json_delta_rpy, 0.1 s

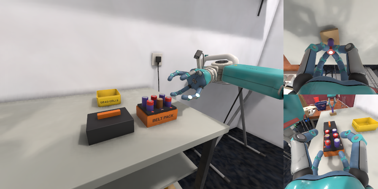R 520 -85 100, -44 87 -23, 64 12 -76, 78, tips 0 -49 123, 40 0 123, 0 42 124, -40 0 123. L 295 426 84, 0 -1 -100, 96 -29 0, 14, tips 0 14 120, 14 0 119, 0 -13 120, -14 0 120. Base. Head 5 18. Camera 171 8 184, 95 8 -31, 9 -100 0

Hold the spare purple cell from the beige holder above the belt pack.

{"right": {"position": {"x": -4.6, "y": 1.3, "z": 10.1}, "rotation": {"roll": -0.1, "pitch": 4.3, "yaw": -2.3}, "grip": 0.47, "thumb": {"thumb_x": 0.0, "thumb_y": 2.8, "thumb_z": 0.0}, "index": {"index_x": -3.4, "index_y": 0.0, "index_z": 0.0}, "middle": {"middle_x": 0.0, "middle_y": -4.1, "middle_z": 0.0}, "ring": {"ring_x": 3.5, "ring_y": 0.0, "ring_z": 0.0}}, "left": {"position": {"x": 1.6, "y": -3.9, "z": 17.2}, "rotation": {"roll": -0.5, "pitch": 0.0, "yaw": 0.0}, "grip": 0.00}}
